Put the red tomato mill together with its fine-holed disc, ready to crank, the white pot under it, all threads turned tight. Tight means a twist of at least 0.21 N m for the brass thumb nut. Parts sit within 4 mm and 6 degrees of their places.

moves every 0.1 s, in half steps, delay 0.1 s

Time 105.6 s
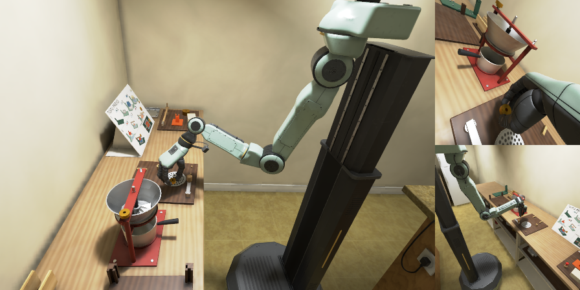C532 R463672456500600501416500446020t520535648i530574650m507574649r487550571e564642456

R472406479
R471406477
R471410474r500501499
R468414467
R465418457
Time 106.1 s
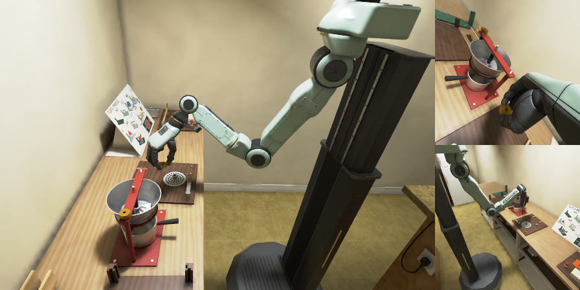C532 R455647449500600501416500446020t520535648i530574650m507574649r487551568e548635457

R460426448
R456438440
R457466435
R460492435
R472514456498500501500
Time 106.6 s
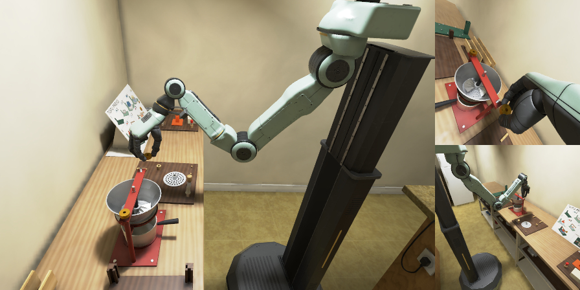C532 R444632433501600501416501446020t520535648i530574650m507574649r487552568e534626450

R486526480
R497520497
R501506502
hold
hold
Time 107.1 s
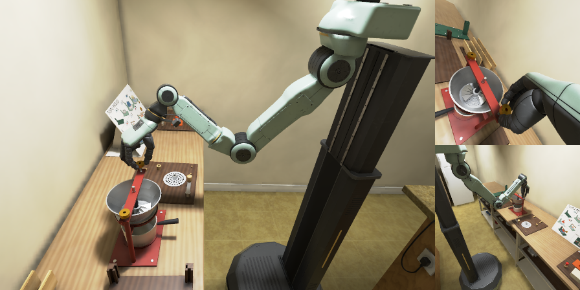C532 R441635429500600500416500446020t520535648i530574650m507574649r487552568e534627449

hold
hold
hold
hold
hold
R502502499498500501500
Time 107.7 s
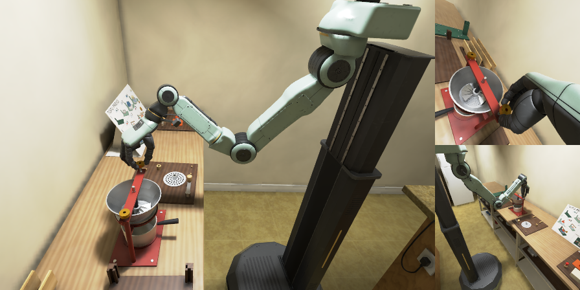C532 R441635429500600500416500446020t520535648i530574650m507574649r487552568e534627449

R503506497500500503500
R503510500
R502514499
R500510500
hold
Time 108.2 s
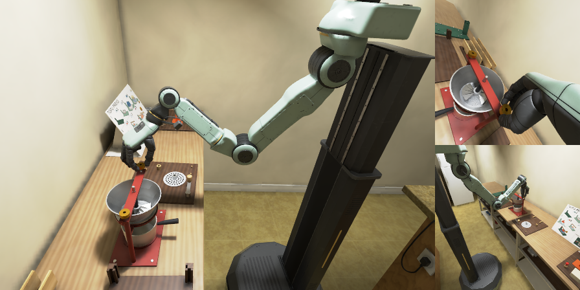C532 R441638429499600500416499446020t520535648i530574650m507574649r487552568e537628449

Rt501522493
hold
hold
hold
hold
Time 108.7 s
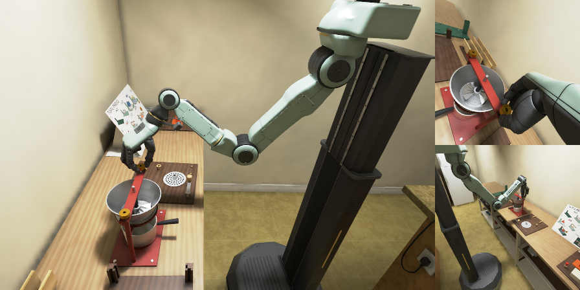C532 R441638429499600500416499446020t519535648i530574650m507574650r487552568e537628449

R500504500
R500508500500506500500
R500506500498534501500
R503502500497566500500
R503500500499580498500
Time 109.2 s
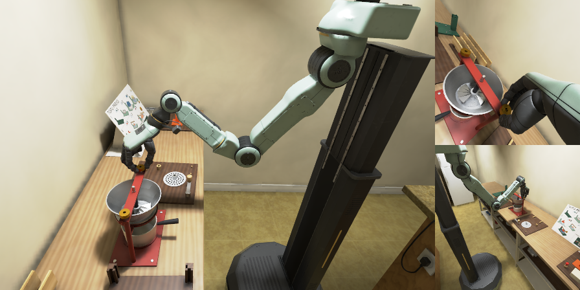C532 R441639429499600499405499470020t518535648i531574650m507575650r487552568e540631446

R500502500500582500500
R501500502500584500500
R501500502500584500500
R501500502502568499500t503521494m500489495
R501500502502534499500
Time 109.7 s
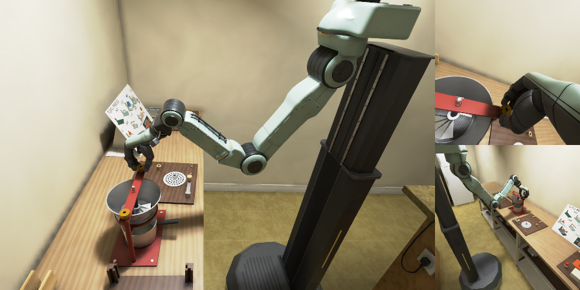C532 R441639429498600499410499543020t519535648i531574650m507575649r487552568e541630436

hold
hold
R501498502t502518495i499490497m500491496
Rt500507499i500496499m500497499
Rt499500500i499500500m500501500
Rt500499500i499501500
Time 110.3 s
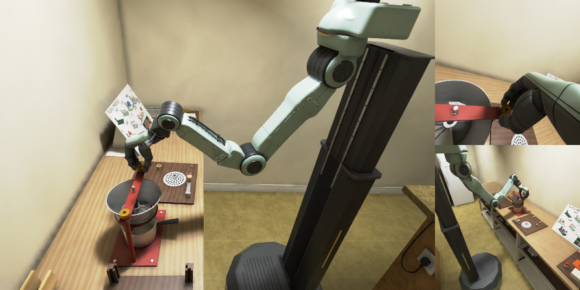C532 R441639429499600499411499546023t519534649i531575650m508576650r487552568e540630436

Ri499501500m500501500
R500496500t500499500i500501500
R500476500t500498500i500502500m500502500
R500454500t500494500i500508500m500507500r500499503
R502450499t500491500i500511499m500511500r500497507
R500458500t500491500i500511500m500511500r500497508
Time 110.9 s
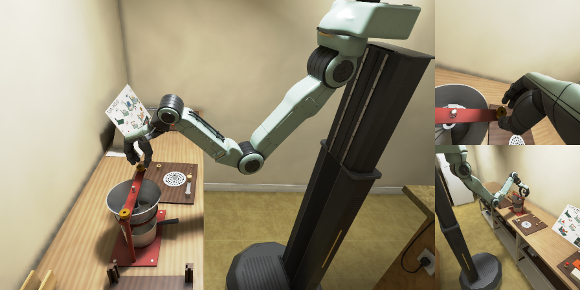C532 R441631429498600499411499546036t519528649i531583650m508583650r487550571e537627435

R500474500t500495500r500498508
hold
Rr500500503
Rr500500502
Rt501500500i500501500
Rt518507501i501512500m500506502r500500502
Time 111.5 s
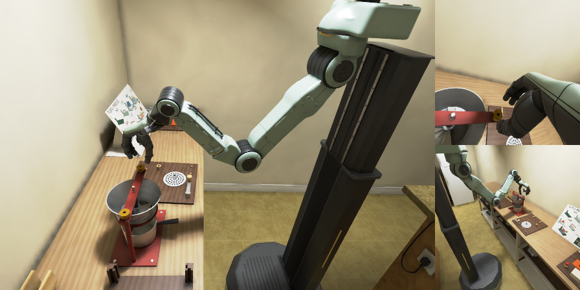C532 R441628429499600499411499546048t519523649i531590650m508589650r487548579e535626434

Rt550532491i503542494m500525504r500499518
Rt563557473i503567478m499565494r496530556
Rt546575453i502563470m498581475r492591556
Rt503576445i501540473m498564470r492617523
Rr495598482
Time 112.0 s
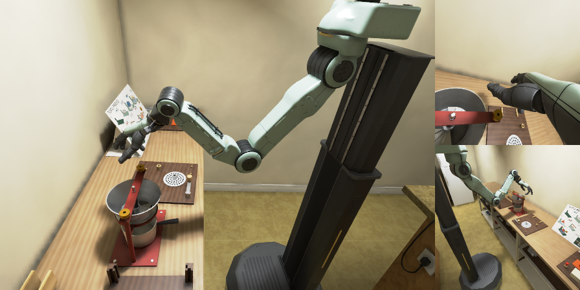C532 R441628429499600499411499546050t588599607i534664624m507672633r479626644e535626434

Rt487522484i501506494m499505496r499537482
Rt494503500i501498503m499488511r500508493
Rt495490513i502489510m500435527r501474516
Rt487482519i502473521m501383496r505412514
Rt475476519i502469521m501386447r508382470
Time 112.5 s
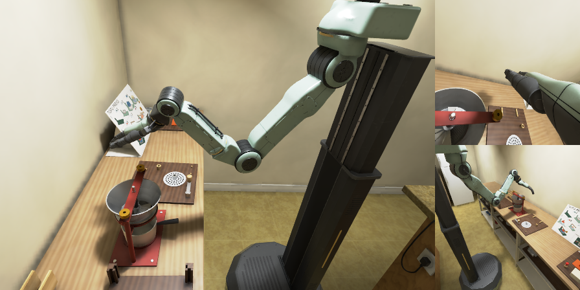C532 R441628429499600499411499546003t567614602i536658629m507615652r479635640e535626434

Rt475481513i501476515m500433430r507409431
Rt482489504
Rt493495501i500494503
Rt498497500m500500493r500501492
Rt500498502m500501495
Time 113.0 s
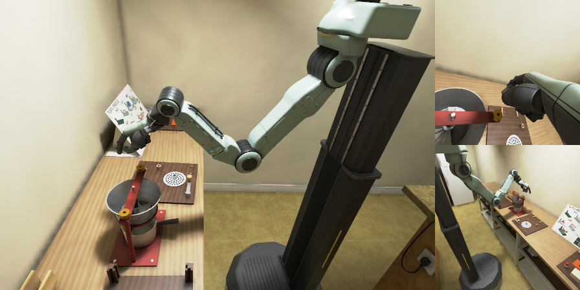C532 R441628429499600499411499546000t542595613i537632645m507548581r486545572e535626434

R504502505500492500500t500498500
R509504508500484500500
R513506513500476500500
R517508517500470500500
R518510519500468500500
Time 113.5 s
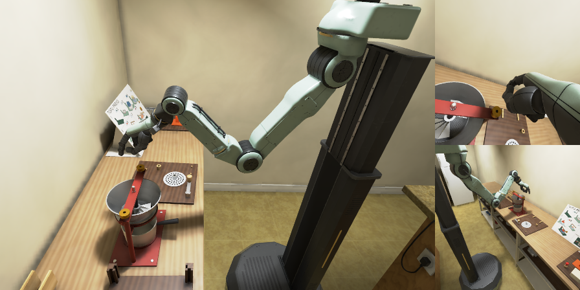C532 R444629431499600500405499530000t542593613i537632645m507549577r486545571e539629439

R515512519500466500500
R515512519500466500500
R515514519500466500500
R515514519500466500500
R512516518500466497500
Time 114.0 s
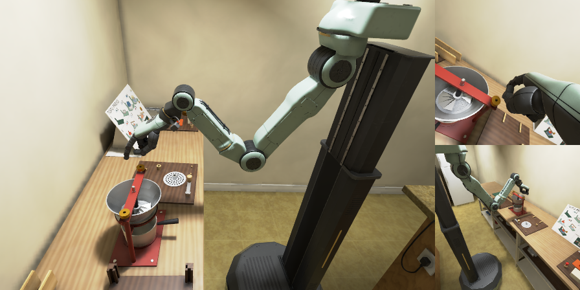C532 R448633436499600500400498497000t542593613i537632645m507549577r486545571e544633446

R510518515500470497500
R507522512499474498500
R506528508500486500500
R508530504500496500500
R524520504
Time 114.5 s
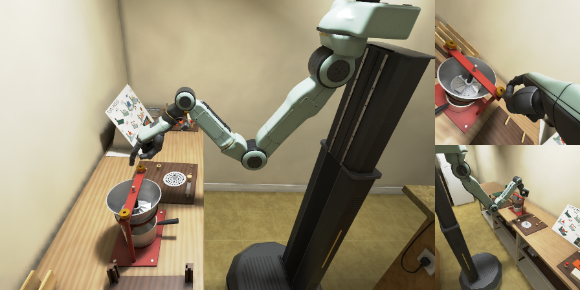C532 R451640439500600500402500478000t542593613i537632645m507549577r486545571e547635450

R538506505
R536500506
R528500506
R524500501i502495502
R523498494i503494502
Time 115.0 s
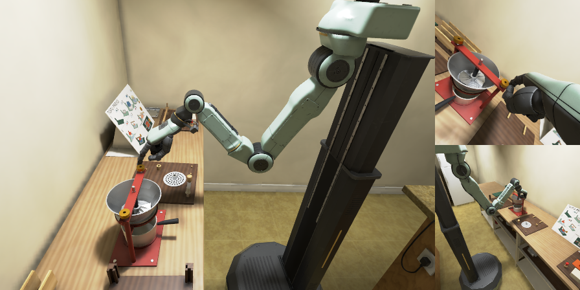C532 R458641441499600500402499480000t542593613i535636644m507549577r486545571e554638450

R520498486i503493502
R516500482i504495502
R512500477
R504502473
R494504474i506501499
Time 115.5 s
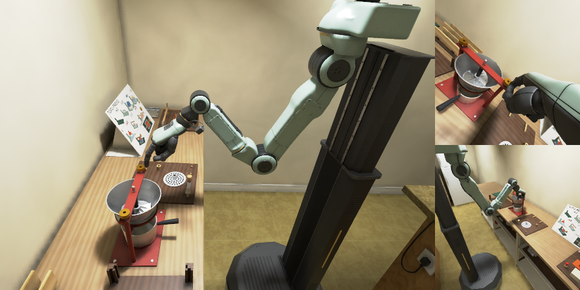C532 R462640438499600500402499480000t542593613i535626647m507549577r486545571e556639449

R485504476i505502499
R479502484i505504499
R476502489i505508498
R472504494i503511497
R469504500i500512496
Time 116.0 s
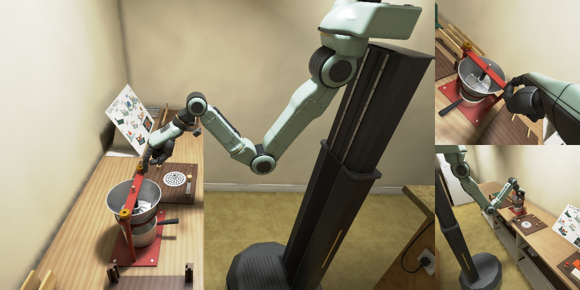C532 R459640434500600500403500477000t542593613i542619649m507549577r486545571e553638448

R472502510i498513496
R478500521i496514495
R486500527i494512495
R496500527i493506498
R505500522i493504498
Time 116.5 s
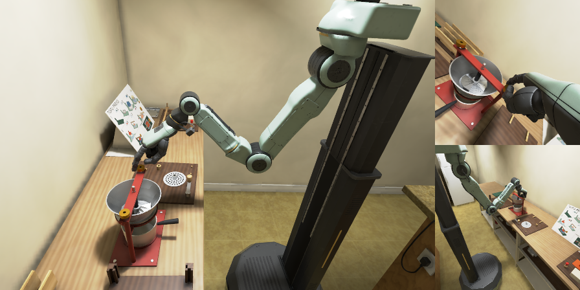C532 R454641438500600500403500477000t542593613i541640641m507549577r486545571e551637449

R511500514i495502500
R515500509i497500500
R519500508i499498501
R521498504i500496502
R522498498i501494503
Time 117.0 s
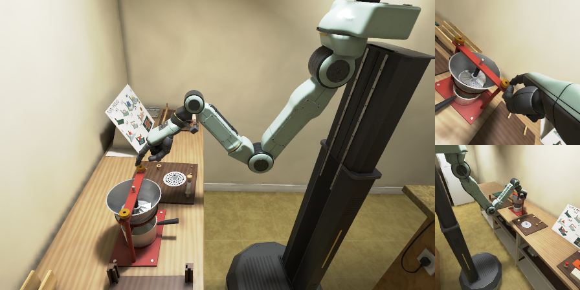C532 R458641441500600500402500479000t542593613i534643640m507549577r486545571e554638450

R521498491i501492504
R517498483i501491504
R511500478i505490504
R505502475i508490504
R497502471i510490504
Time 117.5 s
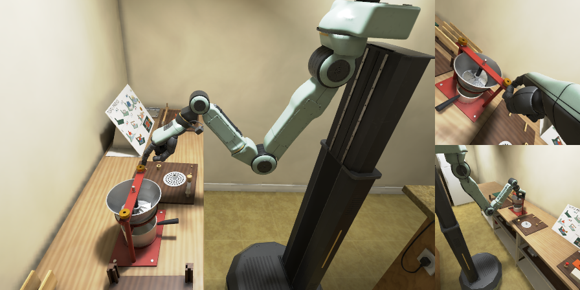C532 R462640439499600500402499482000t542593613i528633644m507549577r486545571e556639449

R489506468i511492503
R482508471i511498501
R475504485i507504499
R471502496i505509497
R473502504i504512496
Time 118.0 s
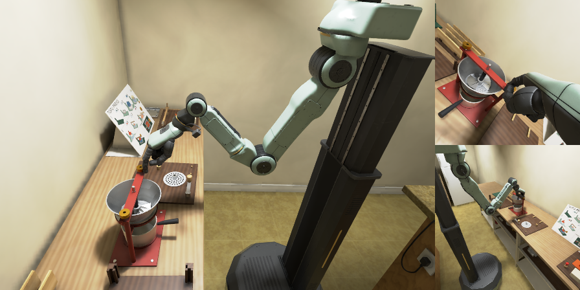C532 R458641434500600500402500478000t542593613i542617649m507549577r486545571e553638448

R476500512i503512496
R477500519i500512497
R482500525i495509498
R492500528i493508498
R503500526i491504499
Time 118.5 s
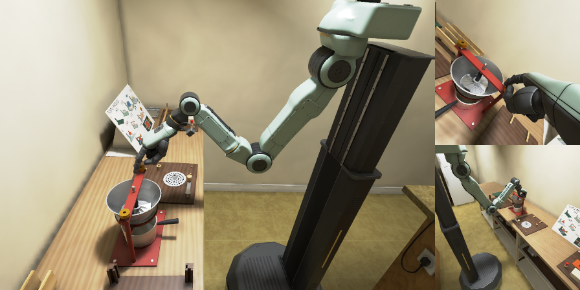C532 R454641437500600500403500477000t542593613i547637642m507549577r486545571e551636449

R512500521i492499501
R520500515i492499501
R522500508i491497502
R523498502i493496502
R523498497i497494503
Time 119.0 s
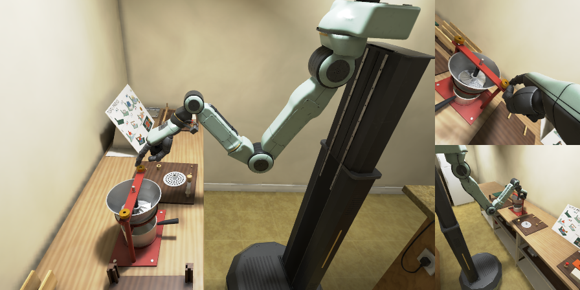C532 R458641441500600500402500479000t542593613i532642641m507549577r486545571e554638450

R521498491i498492504
R517500486i500490504
R510500481i502489504
R504500479i505490504
R495502475i507492503
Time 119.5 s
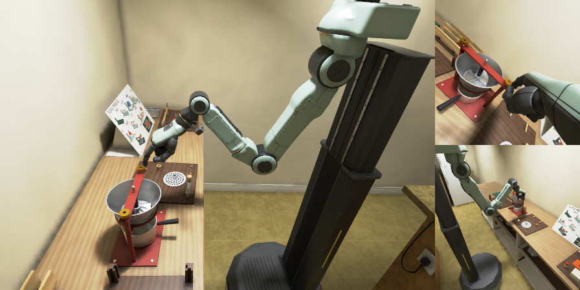C532 R462640439499600500402499480000t542593613i527629646m507549577r486545571e556639449

R488504476i508496501
R481502480i507501500
R476502486i506505498
R472504494i507509497
R470504498i508518495
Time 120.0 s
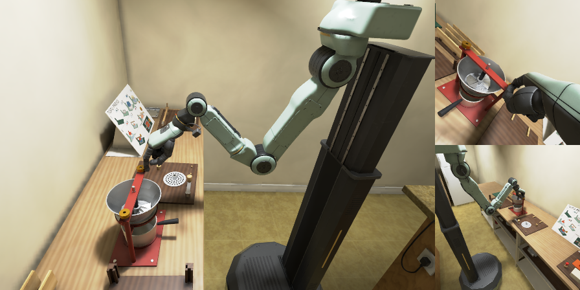C532 R459641435500600500402499479000t542593613i536610650m507549577r486545571e554638448

R471506506i506523495
R470506514i503527494
R474504522i499526493
R483502530i493515495
R493500524i492509496
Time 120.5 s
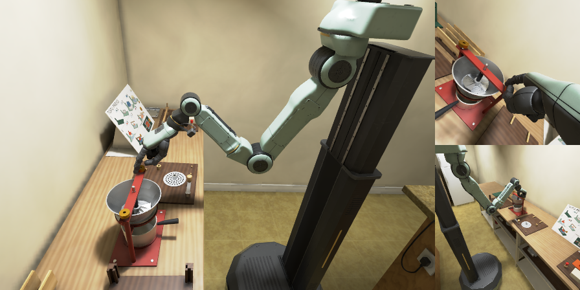C532 R454642437500600500403500477000t542593613i544639642m507549577r486545571e551637449

Ri494504498
R503498497i496499501
Ri498492504
Ri499491504
Ri500495502
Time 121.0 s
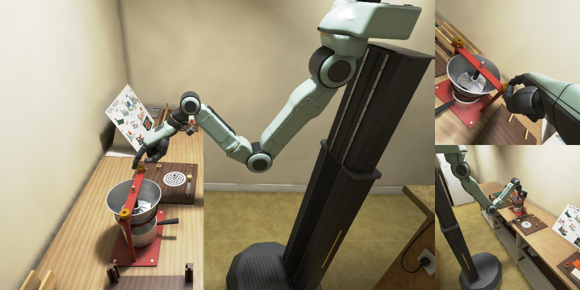C532 R454641438500600500402500479000t542593613i537637643m507549577r486545571e551637449

Ri500494502
Ri500493503
R503500500i500492503
hold
Ri500491503
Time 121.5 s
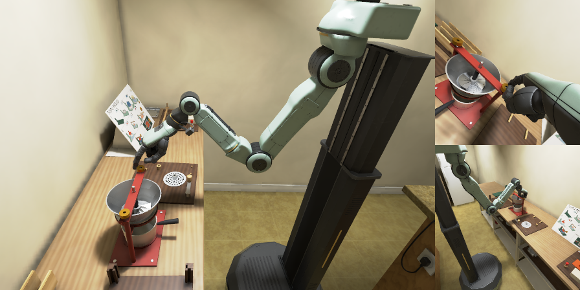C532 R454641438500600500402500479000t542593613i537635644m507549577r486545571e551637449

R509500508
R516500513i500491503
R520500512
R525500508i501490504
R527500501i502490504
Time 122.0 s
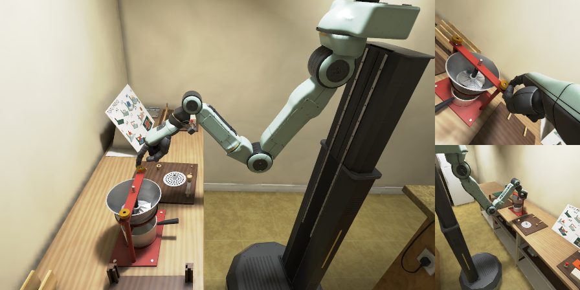C532 R457641441500600500402500480000t542593613i535631645m507549577r486545571e553638450

R526498494i503493503
R521498488i504496501
R514500483i504500499
R508500481i504502499
R502498483i500507498
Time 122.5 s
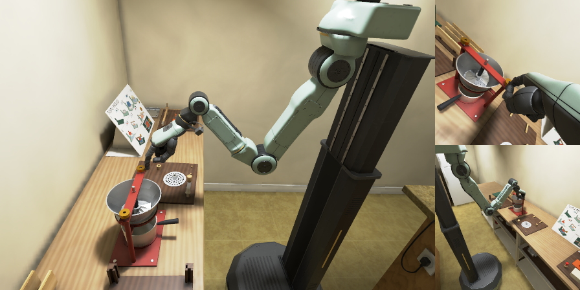C532 R462641438500600500402500479000t542593613i538624647m507549577r486545571e556639449

R495498484i498505499
R489500483i499506498
R482500484i501511496
R476502486i503514495
R470504491
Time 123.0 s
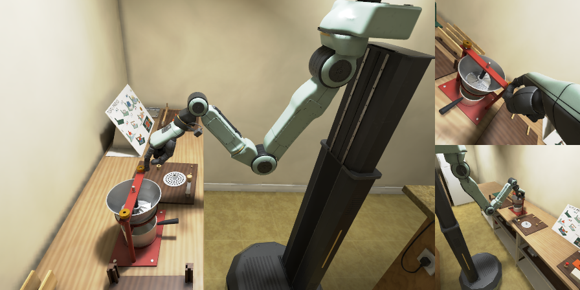C532 R460640435500600500402500479000t542593613i533615650m507549577r486545571e555638448

R466506497i505524492
R465508505i505529491
R466510512i503534490
R469508523i502531489
R483502530i497516493
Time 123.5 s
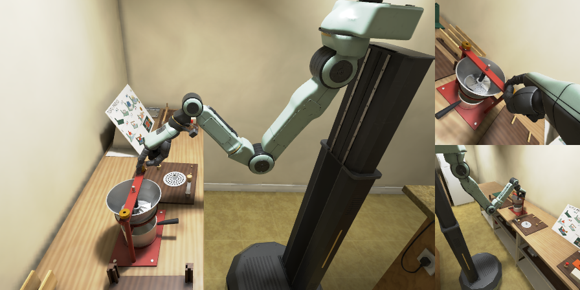C532 R454642436500600500403500477000t542593613i541642641m507549577r486545571e551637449

R500498518i496500500
R505496503i495490505
Ri496487506
hold
R497502500
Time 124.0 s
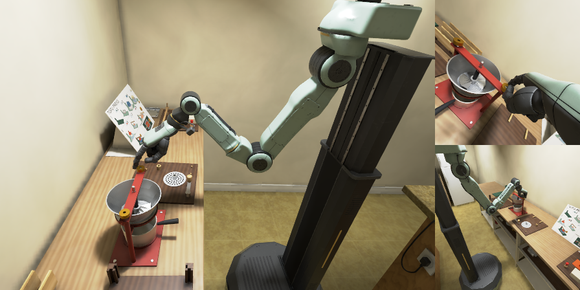C532 R454641438500600500402500479000t542593613i536636643m507549577r486545571e551637449

Ri501494502
Ri500494502
Ri500494502
Ri500493503
hold
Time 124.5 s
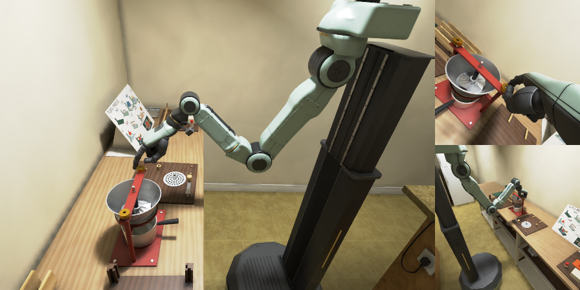C532 R454642438500600500402500479000t542593613i537635644m507549577r486545571e551637449

R504500502i501492503
R511500507
R514500511i500491503
R520500512
R526500510i501490504
